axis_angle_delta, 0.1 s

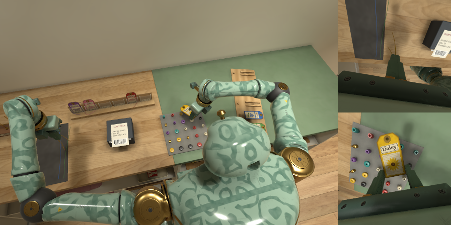R 478 -54 88, 7 14 -99, 49 -87 -9, 49. L 460 543 198, -1 -9 -100, -13 -99 9, 0. Base. Camera 28 221 964, 48 -15 -86, -26 -97 2

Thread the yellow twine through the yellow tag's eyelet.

right position: -2.5 5.0 0.6; rotation: 0.14 -0.23 0.96 19.7; gripper: 4.0
left position: -0.7 -5.5 1.2; rotation: -0.59 0.21 -0.78 2.6; gripper: 0.0
base: 0.0 0.0 0.0
